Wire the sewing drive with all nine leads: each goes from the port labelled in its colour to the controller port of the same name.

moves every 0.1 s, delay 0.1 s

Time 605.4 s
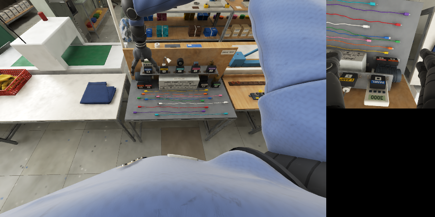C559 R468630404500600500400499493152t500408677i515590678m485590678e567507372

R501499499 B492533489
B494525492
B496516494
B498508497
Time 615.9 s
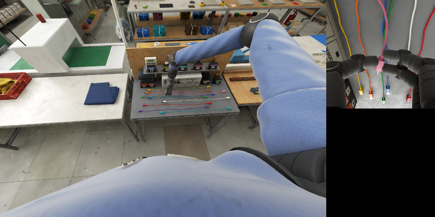C559 R512704418488599503492503400006t500485658i515513659m485514660e597554372

R538491498499518500500
R538492498499518500500e532499487
R538494498500518500500e530500487
R539495499500518500500e530503486
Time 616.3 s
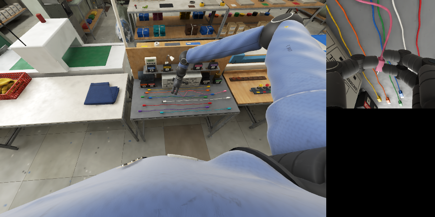C559 R529700418489599506465501406006t500485658i515513659m485514660e613553366

R539497501499518500500e527503486
R539498501499518500500
R539500502500518499500
R538502503500518499500
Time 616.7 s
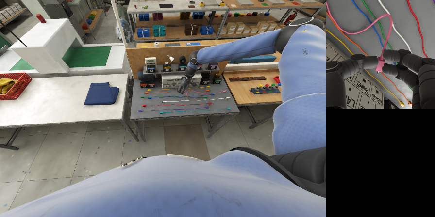C559 R547700419491599508440501420006t500485658i515513659m485514660e627554359

R538502505500518500500
R538503506500518500500e520505486
R537504508500518500500e515506489
R535505510500518500500e513508490
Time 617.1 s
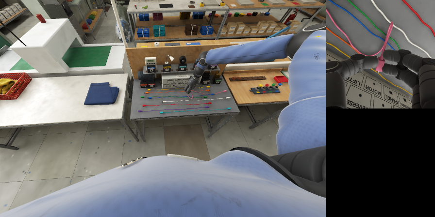C559 R564702422493599510420500440006t500485658i515513659m485514660e637555353

R534508513501518500500e509511493
R532511515501518499500e505512495
R527512520500517500500e497514501
R521514524500515500500e490516506
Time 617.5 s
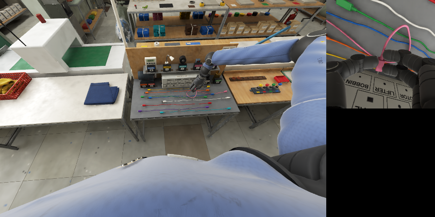C559 R579706428496599511407500464006t500485658i515513659m485514660e641559349

R512513524500509500500
R504509521501503500500
R500504512
R499500502501500499500
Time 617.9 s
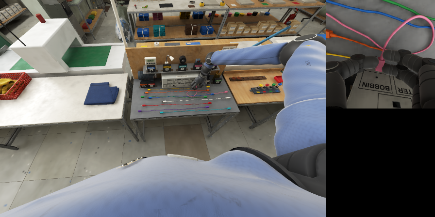C559 R584712438496599511403499475006t500485658i515513659m485514660e637564352

R499497498
hold
hold
hold
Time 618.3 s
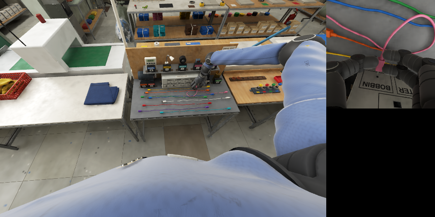C559 R584712439497599512403500475006t500485658i515513659m485514660e636564352

R498499500
hold
hold
hold
R498498502500502500500
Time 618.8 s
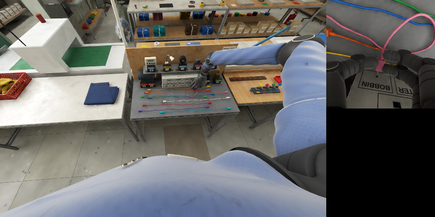C559 R584712439497599512403500475006t500485658i515513659m485514660e636564352

R497498505500504500500
R497498506
R498498506
R498498506
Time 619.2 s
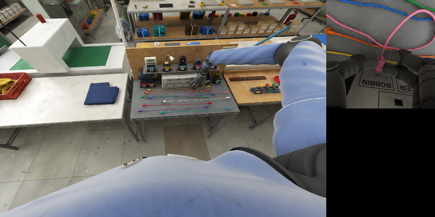C559 R583712441497599512402500478006t500485658i515513659m485514660e634565353

R499498505
R499498504
hold
hold
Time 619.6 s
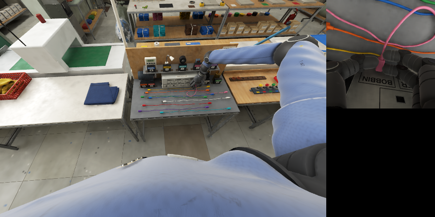C559 R583712443497599512402500478006t500485658i515513659m485514660e633566355

R499498503t500517489i500488493m500484491
R499498506t500520486i500485491m500481489
R498497508t500521486i500484491m500480489
R498497508
R498498505
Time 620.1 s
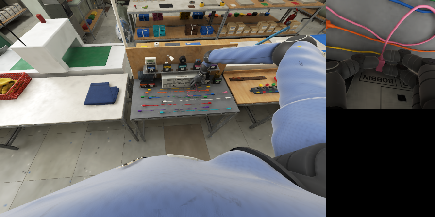C559 R583712444497599512402500478006t500485658i515513659m485514660e632566356

hold
hold
R499498502
R499498499500500500500
Rt500514490i500490494m500486492
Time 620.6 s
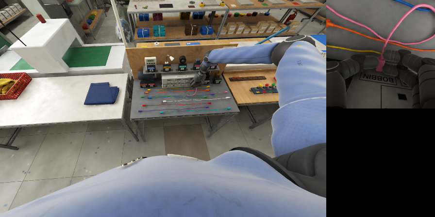C559 R583712445497599511402500479006t500485659i515513659m485514661e632566356

R499498499t500501497i500501499m500499497
Rt500492501i500509501m500507499
Rt500490502i500511502m500509500
Rt500490502i500510502m500509501
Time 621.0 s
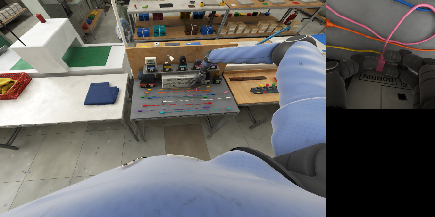C559 R583712444497599511402500479009t500483658i515515658m485516659e632566355

Rt500496500i500504501m500504501
Rt500500499m500501500
Ri500499500
hold
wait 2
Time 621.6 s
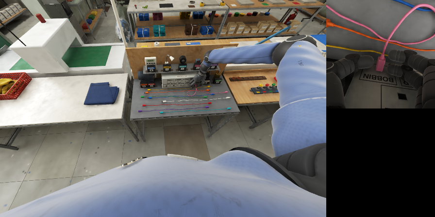C559 R583712444497599511402500478024t500476659i515523660m485523660e632566355

hold
R500488495500501500500t500496500i500505500m500504500
R501479491500503500500e508490496
R503480488500508500500i500504500e510491494
R503487486500513500500e509498494
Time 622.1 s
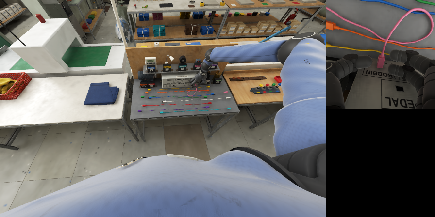C559 R584707442498599512402500482031t500473659i515526660m485526660e635563353

R505490487500516501500t500499500e510501493
R507490488500518501500
R509490487500518501500
R510491487500517501500
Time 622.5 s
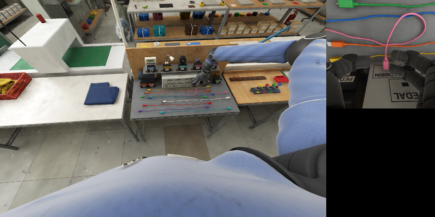C559 R587703437500599512400499508033t500472659i515527660m485527660e641561349

R511492489500517500500
R512493490500518500500
R513494491500517501500
R515494492500517501500
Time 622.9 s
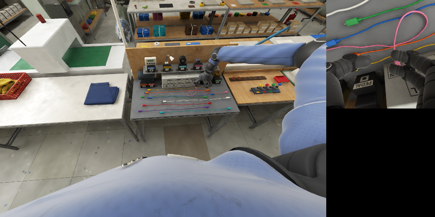C559 R592700432502599513406498534033t500471659i515527660m485527660e647562345

R515496493500517500500e507502493
R515497494501517500500e506501494
R516498496501518500500
R516499498500518500500
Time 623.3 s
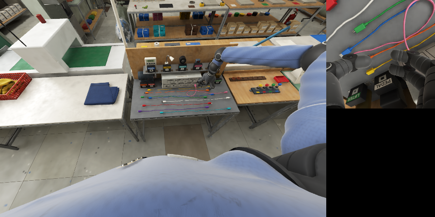C559 R600699430504599513418496558033t500471659i515527660m485527660e651563341

R515502499500517500500
R514504500501517500500
R514506502501517500500
R513508503501517500500
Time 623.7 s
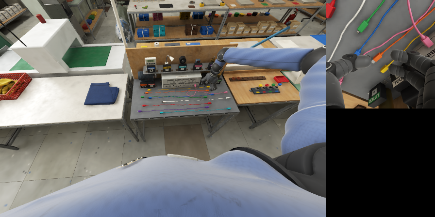C559 R607701430507599511437496578033t500471659i515527660m485527660e653565339

R510510504501517500500e494510504
R507511506501517500500e490510508
R504512507501517500500
R502513506501517500500
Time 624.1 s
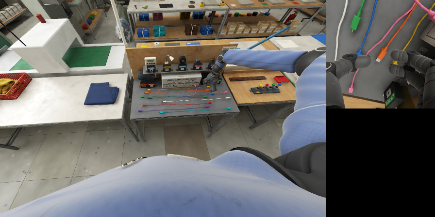C559 R611706433510599510460495591033t500471659i515527660m485527660e651568340

R501511504501514499500
R500507503501510499500
R499503502501506500500
hold
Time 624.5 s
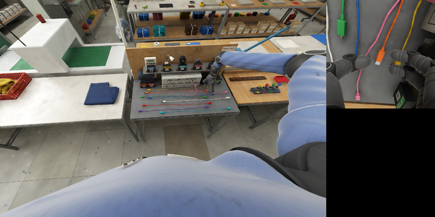C559 R612711435512599509478494597033t500471659i515527660m485527660e647573342

hold
hold
hold
R498503500500502500500t500505500i500495500m500496500
R497509501500504499500m500495500
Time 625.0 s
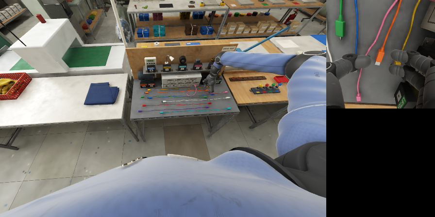C559 R612712435512599509479494598033t500471659i515527660m485527660e647574342

R497510500500503499500t500505500i500495500m500495500
R497507500500502500500t500503500i500495500m500495500
R498506499t500502500i500495500m500495500
R499506499t500503500
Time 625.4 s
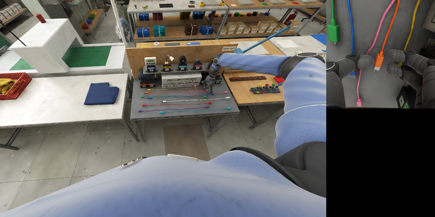C559 R611716436512599508484494598022t500477659i515521660m485522660e644577344

R500505499t500499500i500499500m500499500
R499503499t500503498i500497498m500497498
R499501499t500502500i500500499m500499500
Rt500502499i500498499m500498499
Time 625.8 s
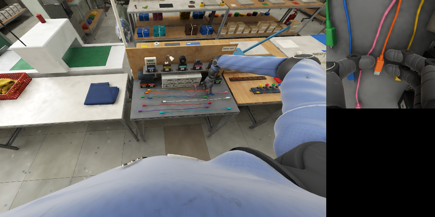C559 R611719436512599508484494598017t500478658i515518660m485518660e643579344

Rt500502501i500498501m500498501
Rt500504501i500496501m500496501
Rt500504501i500496501m500496501
Rt500505500i500495500m500495500
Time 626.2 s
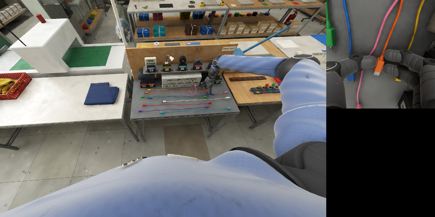C559 R611719436512599508484494598010t500482659i515515660m485515660e643579344

Rt500499500i500495500m500500499
Ri500494499m500500499
Ri500494499
Ri500494499
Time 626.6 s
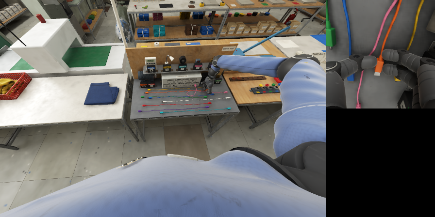C559 R611719436512599508484494598008t500482659i515511661m485514660e643579344

Rt500502500i500498499
Rt500508496i500495496m500495497
Rt500513493i500491493m500490495
Rt500515491i500487492m500487493
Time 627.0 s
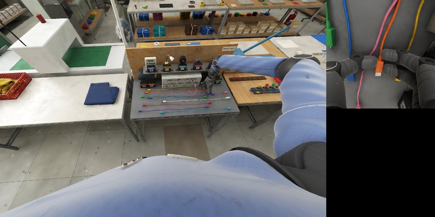C559 R611719436512599508484494598006t500483658i515509660m485514660e643579344

Ri500488493
Rm500488494
Rt500515491
Rm500488494
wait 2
R498487497500499500500e501494501
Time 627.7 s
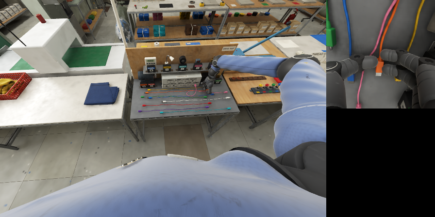C559 R611719436512599508484494598005t500484658i515508660m485513659e643579344

R495475493500497500500e507486498
R486467485500492500500
R476466477500487500500
R467468473499484500500
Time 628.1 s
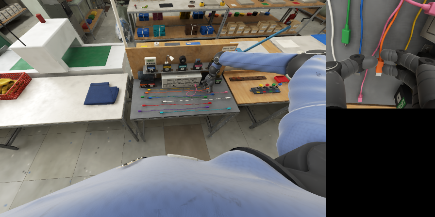C559 R607709431511599510475494597005t500484658i515508660m485513659e647573342

R461473472499483500500e505487498
R457479472499483500500e501489501
R454482472499483500500e497493504
R452485472498483500500e493496507
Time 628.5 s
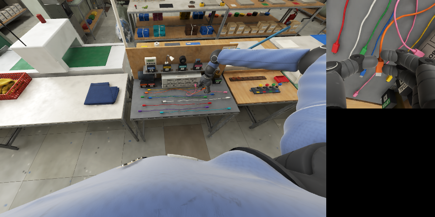C559 R590698420509599512451494587005t500484658i515508660m485513659e651566340

R452486475498484500500e491497509
R450488476499484500500e487498512
R450491476499483500500e485500513
R449493478499483500500e480502516
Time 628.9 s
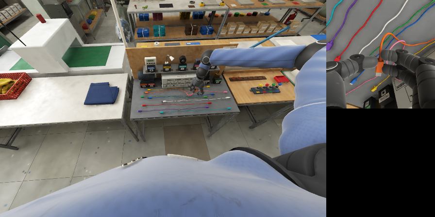C559 R569693409506599513431495572005t500484658i515508660m485513659e648564344

R449495481499484500500e477502518
R447497483499483500500e475503519
R446498486499483500500e470503521
R446501490499484500500e468506521
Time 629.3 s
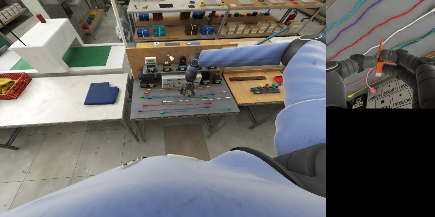C559 R546691401503599513414496551005t500484658i515508660m485513659e637564352

R446504494499484500500e464509521
R447508501499483500500e460510521
R449511510499483500500e459509520
R456516521500483500500e461510517
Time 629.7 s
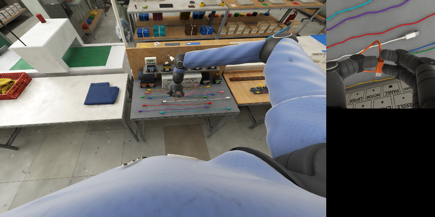C559 R523694400500599512404497528005t500484658i515508660m485513659e621567362

R464519531500483500500e463512514
R476521539500484500500e468510511
R486521545501484500500e473509508
R495519547501486501500e478508506
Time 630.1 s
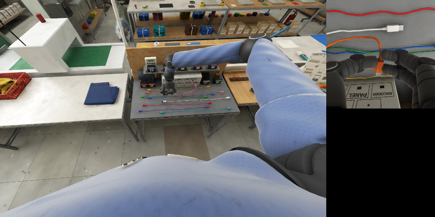C559 R509704415498599511400498502005t500484658i515508660m485513660e603570369

R501517545501490501500
R503513536501494500500
R502508525501497500500
R501503513
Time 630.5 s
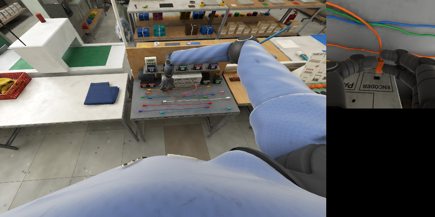C559 R508711432496599510401497488005t500484658i515508660m485513659e593574371

hold
R500498500
R500498499501500500500
hold
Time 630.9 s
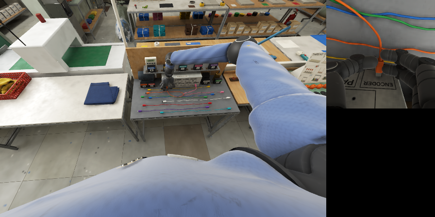C559 R509712435496599511401497488005t500484658i515508660m485514660e592574372

hold
R499500499499500500500
R499500499498499501500
R499500501
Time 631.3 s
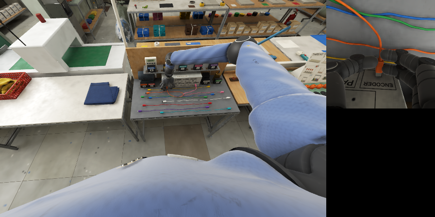C559 R509712435496599510401497488005t500484658i515508660m485513660e592575372

R499499504
R498498505
R499498506
R499499505
